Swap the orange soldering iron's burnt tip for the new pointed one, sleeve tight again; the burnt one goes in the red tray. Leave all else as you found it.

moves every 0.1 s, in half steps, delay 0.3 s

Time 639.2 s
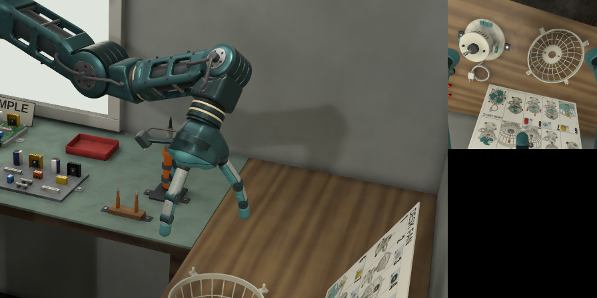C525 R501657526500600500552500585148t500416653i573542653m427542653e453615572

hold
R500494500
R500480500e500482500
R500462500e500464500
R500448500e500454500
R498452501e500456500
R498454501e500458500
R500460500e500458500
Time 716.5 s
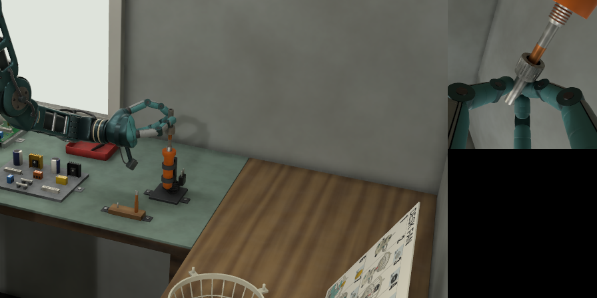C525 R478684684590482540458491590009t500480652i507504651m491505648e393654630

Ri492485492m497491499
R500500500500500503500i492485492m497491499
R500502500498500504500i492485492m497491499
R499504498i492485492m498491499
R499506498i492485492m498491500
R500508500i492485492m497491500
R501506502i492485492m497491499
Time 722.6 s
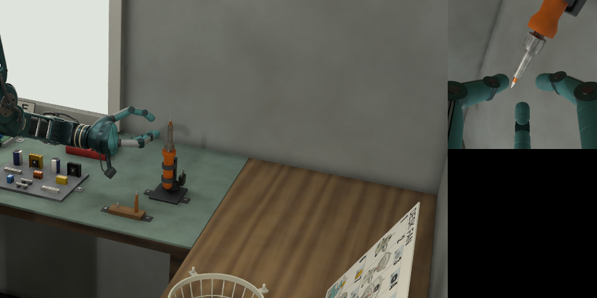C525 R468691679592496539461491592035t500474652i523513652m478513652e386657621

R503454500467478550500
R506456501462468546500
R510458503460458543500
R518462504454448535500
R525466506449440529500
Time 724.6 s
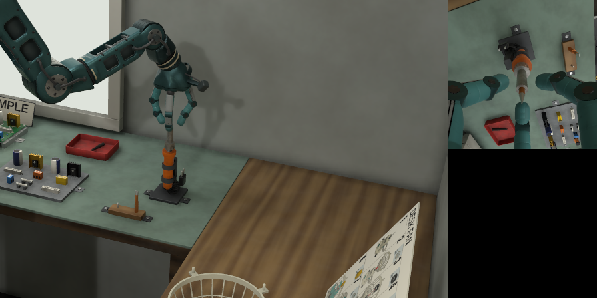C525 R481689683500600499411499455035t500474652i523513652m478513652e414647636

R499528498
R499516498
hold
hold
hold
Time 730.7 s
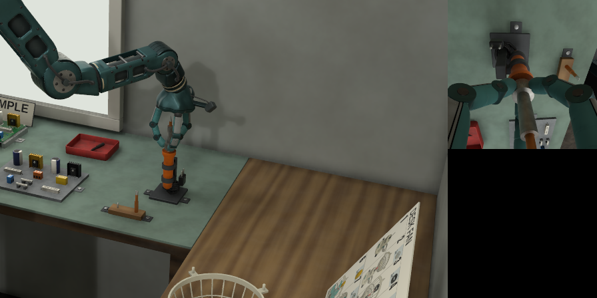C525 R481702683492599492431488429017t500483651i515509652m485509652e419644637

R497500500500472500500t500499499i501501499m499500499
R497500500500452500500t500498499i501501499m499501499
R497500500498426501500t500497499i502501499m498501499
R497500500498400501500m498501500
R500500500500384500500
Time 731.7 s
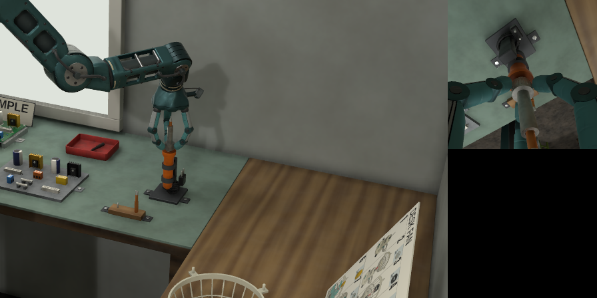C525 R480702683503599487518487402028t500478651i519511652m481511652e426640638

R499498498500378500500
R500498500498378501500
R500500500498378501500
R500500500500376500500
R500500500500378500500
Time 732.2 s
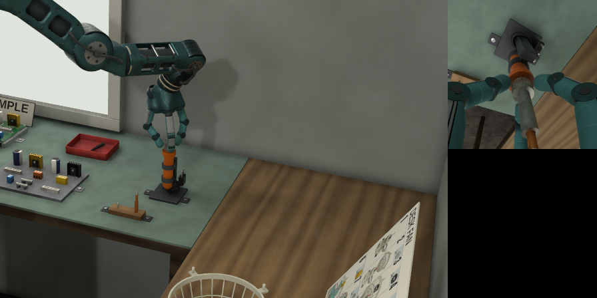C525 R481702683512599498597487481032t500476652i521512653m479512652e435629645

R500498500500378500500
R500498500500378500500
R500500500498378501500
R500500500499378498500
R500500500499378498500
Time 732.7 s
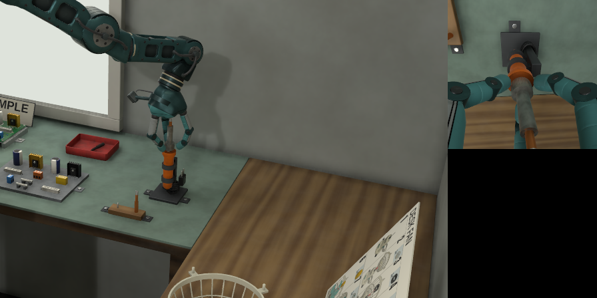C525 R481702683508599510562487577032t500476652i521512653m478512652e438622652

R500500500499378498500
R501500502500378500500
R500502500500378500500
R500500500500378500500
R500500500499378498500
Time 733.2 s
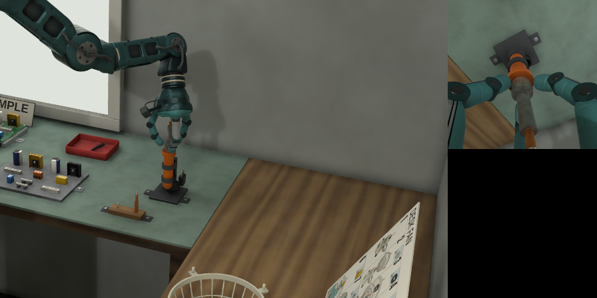C525 R481702683495599512461487591032t500476652i521512653m478512652e428632650

R500500500499378498500
R500500500500378500500
R500500500500378500500
R500500500502404499500
R500500500502450499500
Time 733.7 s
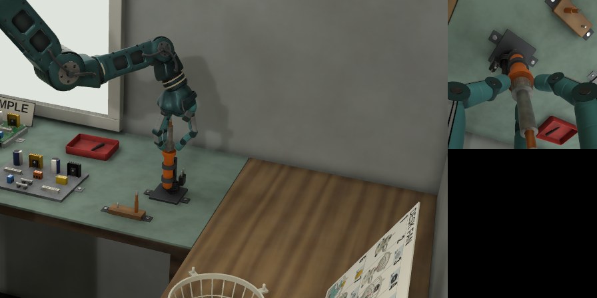C525 R481702683488599501401488508032t500476652i521512653m478512652e420641643

hold
hold
hold
hold
hold
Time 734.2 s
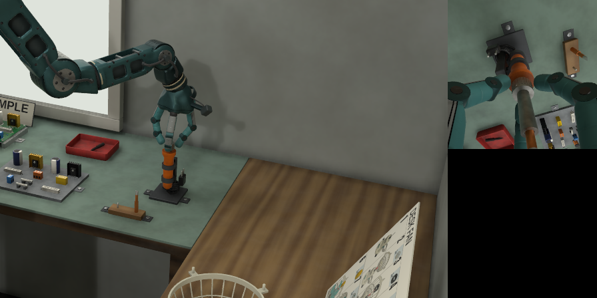C525 R481702683489599495411488455032t500476652i521512653m478512652e419644638

R499500498
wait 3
R500502500t500505500i496497500m504498500
hold
Rt500505500i495497500m504498500
Rt500501500i495497500m504497500
Ri495497500m504497500
R500500500500502500500t500499500i500500499m504497500
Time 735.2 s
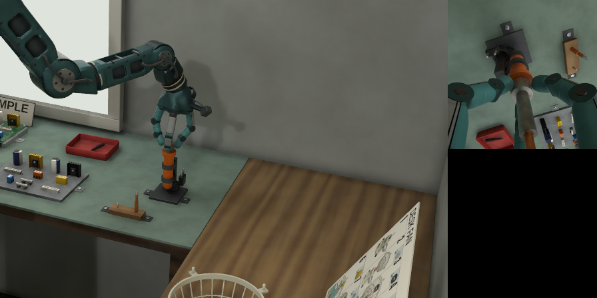C525 R481702683489599495411488456025t500479653i518510653m481511653e419644638

R500500500500508500500t500505498i495497497m504498498
R500502500500518500500t500511496i487493493m511493494
R502502499500532500500t500514494i484491491m514492491
R502500499500548500500i485491492
R499500498500568500500t500511495
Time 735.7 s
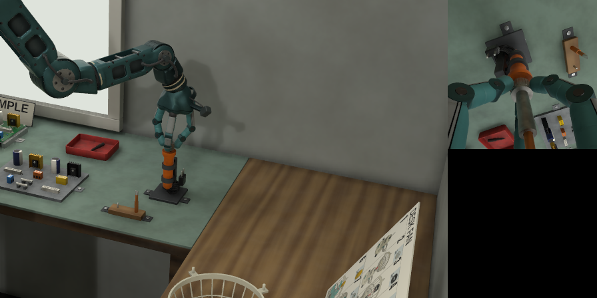C525 R481702683489599495410488459021t500480653i516509653m484509653e419644638

R499500498498584501500
R499500498498600501500
R499500498500610500500
R499500498500616500500t500513494i484490491m515491491
R499500498500616500500t500515493i482489490m518490490
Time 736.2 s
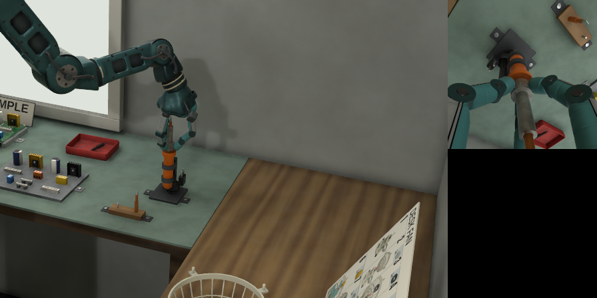C525 R481702683487599502402487513019t500481652i515508652m485509652e419643641

R499500498498616501500t500516492i480488488m519489488
R499500498498616501500
R499500498500616500500
R499498498500616500500
R499498498500616500500
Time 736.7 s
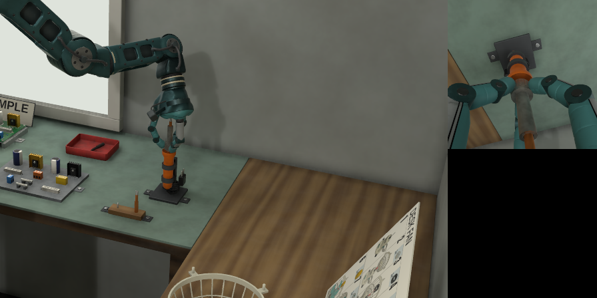C525 R481702683495599511460488591019t500482652i514508652m485509652e426635649

R499500498500616500500
R497500500500616500500
R497498500501618502500
R499498498501616502500
R499500498502618499500
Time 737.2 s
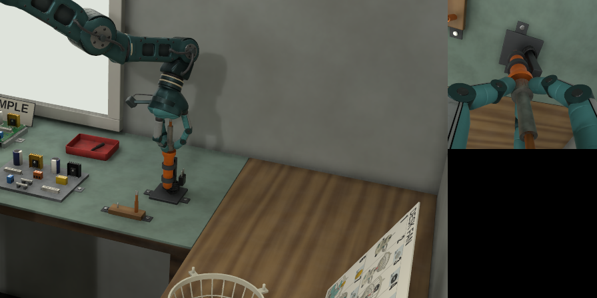C525 R481702683506599510548488587018t500482652i515508652m485509652e436623653

R497500500502618499500
R498500501502616499500
R500500500503616500500
R500500500502616499500
R500500500502618499500
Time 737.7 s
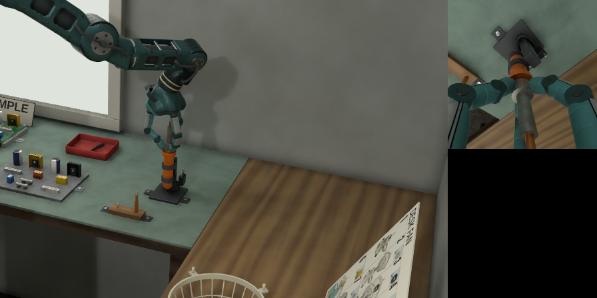C525 R481702683513599500599487503018t500482652i515509652m485509652e438625648

R500500500502618499500
R500500500500618497500
R500500500500618497500
R500500500500616497500
R500500500500618497500
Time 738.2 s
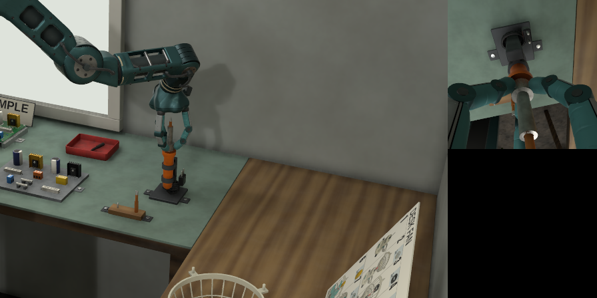C525 R481702683505599489545488412018t500482652i515509652m485509652e431636640

R499500498500618497500
R500498500500610497500
R500498500500570497500
hold
R500498500500506497500
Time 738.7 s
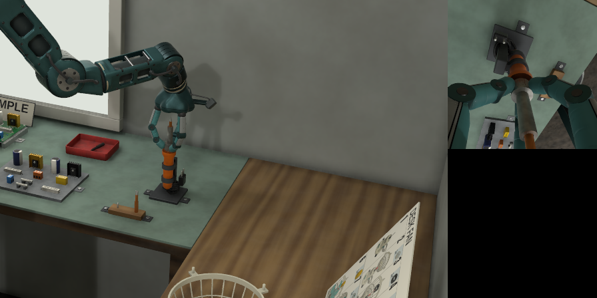C525 R481703683492599489448487416018t500481652i515508652m485509651e422643637

hold
hold
Rt500510496i487492493m512493494
R500496500499496498500t500503499i495497498m504498498
R500496500499490498500t500499500i501500500m499500500
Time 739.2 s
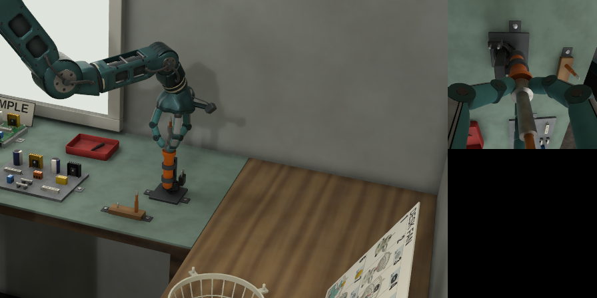C525 R481703683491599492430487429018t500482652i515508652m485509652e420644637

R498498501500482500500
R498498501500462500500t500499499i501501499m499501499
R500498500500440500500t500498499i501501499m498501499
R500500500500412500500t500497500i503502500m497502500
R500500500500392500500t500497500i503502500
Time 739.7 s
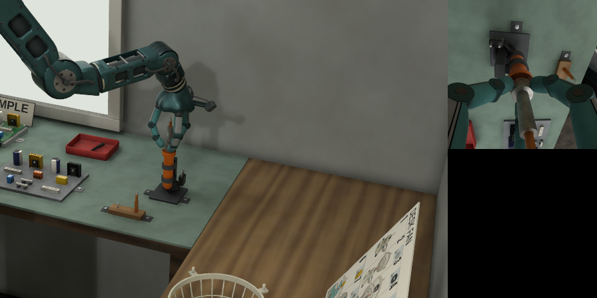C525 R481702683492599491435488425023t500479653i516509653m483510652e420644637

R500500500500380500500t500499500i504502500
R500500500501378502500t500499500m498501501
R500498500501378502500
R500498500500378500500
R499500498500378500500m499501500
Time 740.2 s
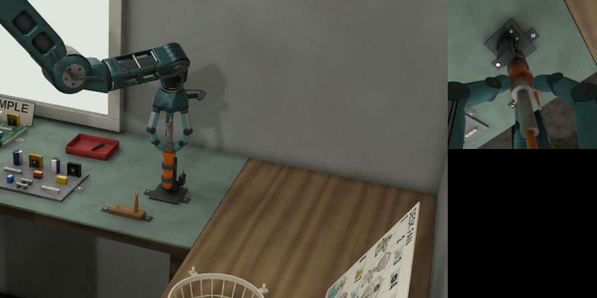C525 R480702683503599487518487403030t500476652i521512652m481511652e425641638

R499500498500376500500
R500500500501378502500
R500498500498378501500
R500498500498378501500
R500498500500378500500
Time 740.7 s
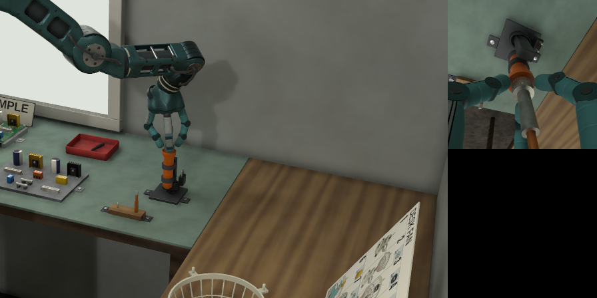C525 R480702682512599496595487471032t500476652i522512652m479512652e435630644

R500498500500378500500
R497500500500378500500
R500500500498378501500
R500500500498378501500
R503500500499376498500
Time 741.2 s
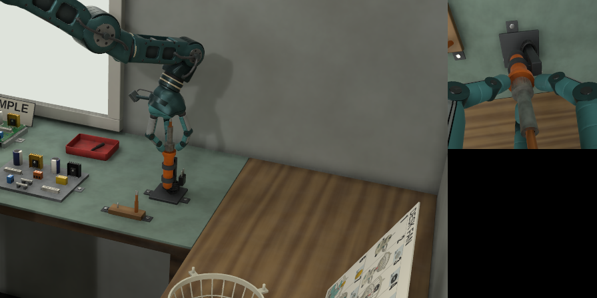C525 R481702683509599509570487570033t500476652i522512652m479512652e438621652

R500502500499378498500
R500500500500378500500
R500500500500378500500
R500500500500378500500
R500500500500378500500
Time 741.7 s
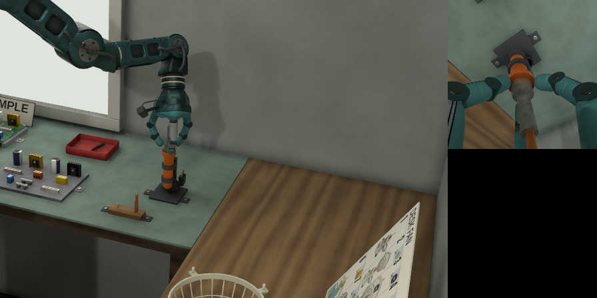C525 R481702683498599512481488597033t500476652i522512652m479512652e429631651

R500500500500378500500
R500500500502378499500
R498500501502378499500
R500500500502386499500
R500500500500426497500
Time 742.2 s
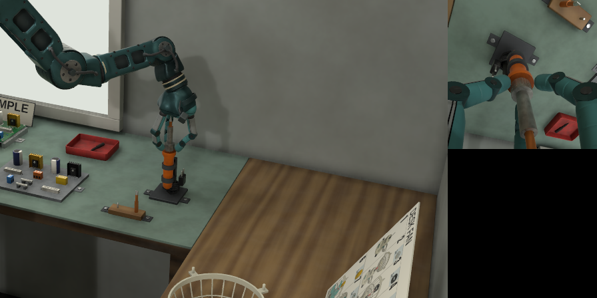C525 R481702683487599502403487519033t500476652i522512652m479512652e421641643

R502500499499470498500
hold
hold
R499502498t500502500i498499500m502499500
Rt500504500i496498500m504498500
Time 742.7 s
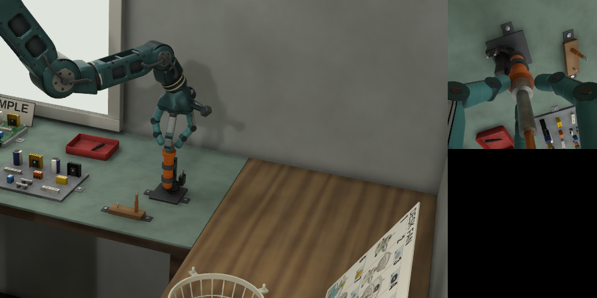C525 R481702683489599494411488455033t500476652i522512652m479512652e418644638

hold
R500502500t500504500i496498500m504498500
R500502500500502500500t500504500i496498500m504498500
R500500500500504500500t500499500i496498500m504498500
R500500500500508500500i496498500m500500499
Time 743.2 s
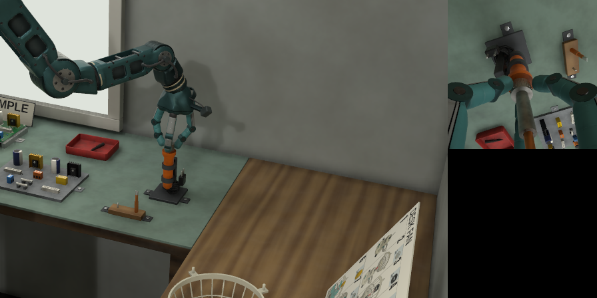C525 R481702683489599494411488456026t500479652i518511652m482510652e418644638

R500500500500516500500t500506497i493496496m507496496
R500500500500530500500t500513495i486492492m515491492
R500500500500548500500
R500500500500568500500
R499500498500586500500
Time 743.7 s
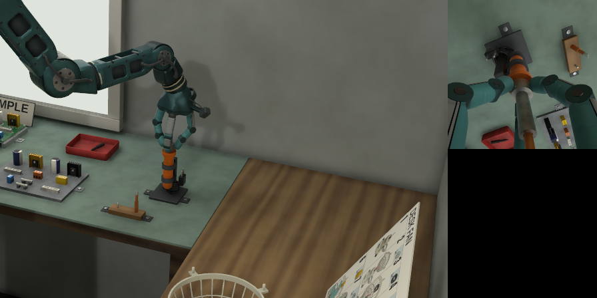C525 R481702683489599495408488464021t500480652i515509652m483510652e419644639

R499500498500600500500
R499500498500610500500t500512495i486492492m515491492
R499500498500614500500t500513494i485491491m517490490
R499500498500616500500t500515493i483490489m519489488
R499500498500618500500i482490489m520489488
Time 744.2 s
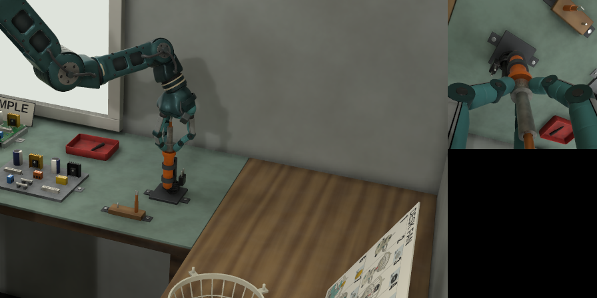C525 R481703683488599503403488523019t500481652i515508652m484509652e420642642

R499500498498616501500m520489488
R499500498498616501500m520489488
R499498498500616500500
R499498498500616500500
R499500498501616502500
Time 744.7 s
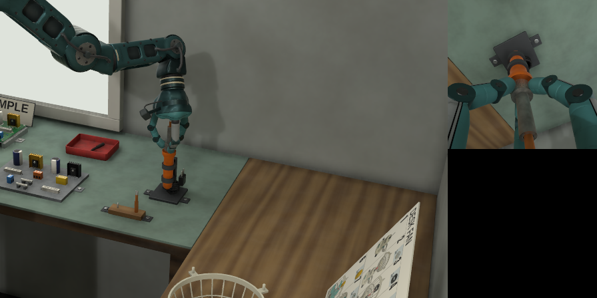C525 R481703683498599512479488597019t500482652i514508652m484509652e428632650

R499500498501616502500
R499498498500618500500
R499498498500618500500
R499500498502618499500
R499500498502616499500i481491489m521489488
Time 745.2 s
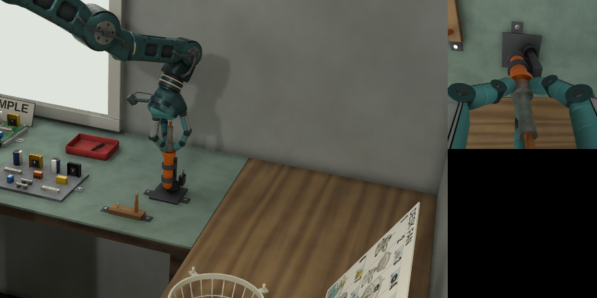C525 R481703683509599508572488568019t500482652i515509652m484509652e438620653

R500500500502616499500i481491489m521490488
R500500500503618500500i481491489m521490488
R500500500503618498500i481491489m520490488
R500500500502618499500i481491489m520490488
R500500500502618499500t500515493i481491489m520490488
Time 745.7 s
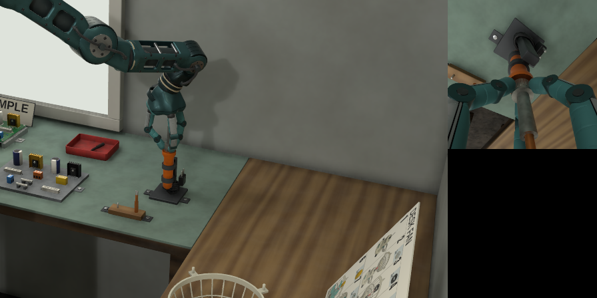C525 R481703683512599495596488473019t500482652i515509652m485509652e437626647

R500500500500616497500i481491489m520491488
R500500500500618497500i481491489m520491488
R500500500500618497500i481491489m520491488
R500500497502618496500i481491489m520491488
R500500497500616497500i481491489m521491488
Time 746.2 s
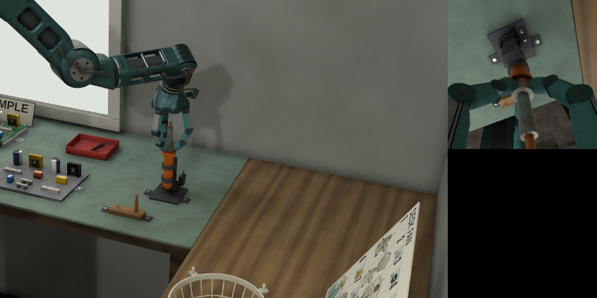C525 R481703683502599487527487404019t500482652i515509652m485509652e429637639

R502500499500610497500i481491489m521491488
R500500500499572496500i481491489m521491488
Ri481491489m521491488
Ri481491489m521491488
Ri481491489m521491488
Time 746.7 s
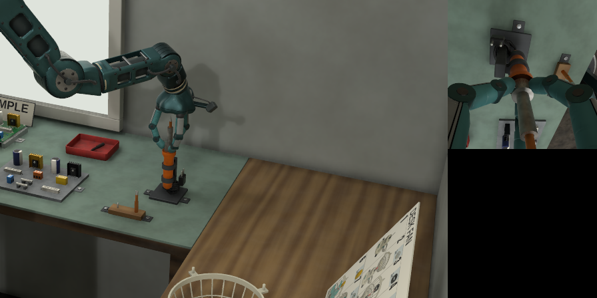C525 R481703683491599491435487425019t500482652i515509652m485509652e421643637

R500498500t500512495i485494493m516493492
R500498500500500500500t500504499i495498498m506498498
R500496500t500499500i501500500m499500500
R500498500500492500500t500499500
R500498500502482499500t500498499i501501499m499501499
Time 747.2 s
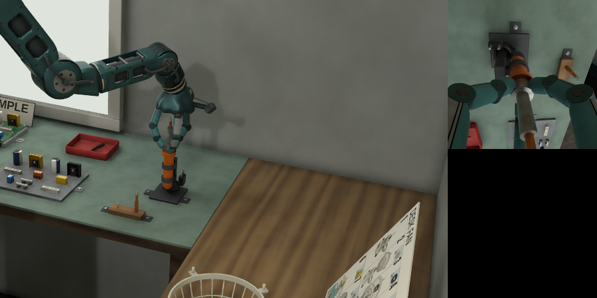C525 R481703683492599491431488429019t500482652i515509652m485509652e419644637

R500498500502462499500t500498499i502501499m498501499
R497498500502442499500t500497500i503502500m497502500
R500500500503420498500t500497500
R499500498504406499500t500499500i502501500
R500500500504400499500t500499500i502501500m498501500
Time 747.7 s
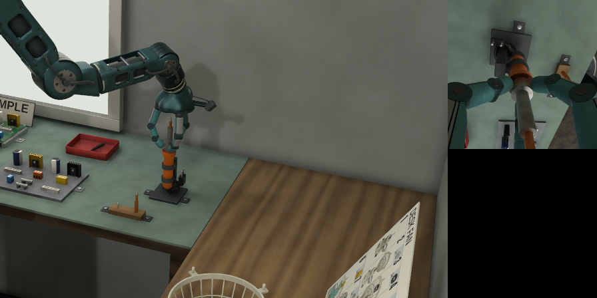C525 R481703683493599490445488417025t500478652i518510652m482510652e420644637

R500500500504400499500
R500500500504400502500m499501500
R502498499504400502500
R503498500504398502500
R502500499502402503500
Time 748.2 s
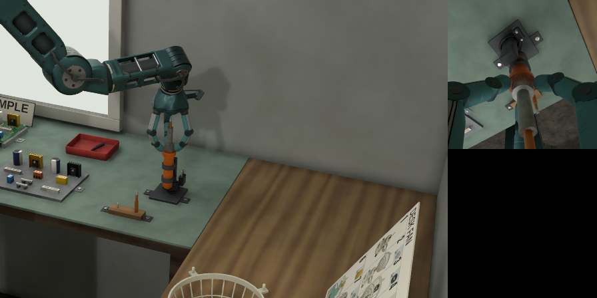C525 R480703683502600492525492403031t500476652i521512652m479512652e425641637

R500498500502414503500
R500498500502426503500
R501500502501436504500
R500500500500460503500
R497498500500484500500
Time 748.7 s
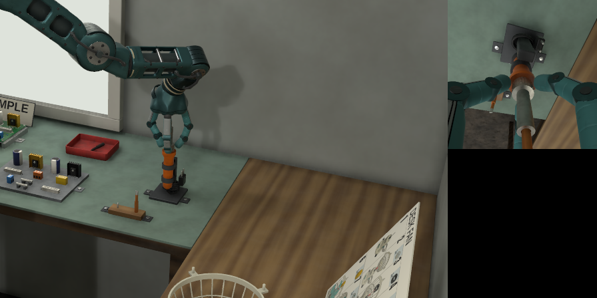C525 R480703683504600498588495453032t500476652i521512652m479512652e437628643

hold
R499500498500500500500
hold
hold
R500502500t500501501i499499501m501499501
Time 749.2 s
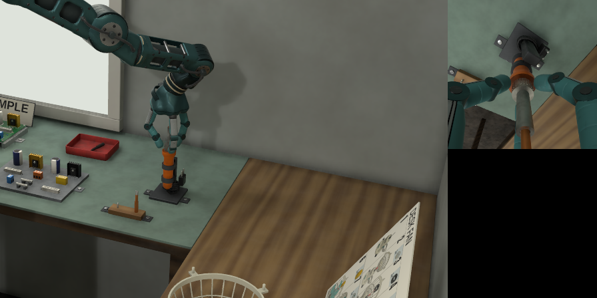C525 R481703683504600499597496476032t500476652i521512652m479512652e443619647

R498502501t500504501i497498501m503498501
Rt500504500i496498500m504498500
Rt500506500i495497500m505497500
Rt500506500i495497500m505497500
Rt500505500i499500500m505497500
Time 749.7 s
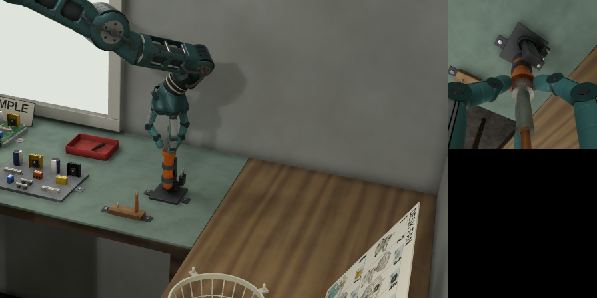C525 R480703683503600499597496476028t500478653i520511653m481511653e444618648

R500500500500502500500t500507497i490494495m509495495
R500502500500504500500t500520488i473484482m526485482
R500502500500512500500t500527482i466480473m533481473
R500500500500522500500t500526484m532482475
R500498500500544500500i468481475
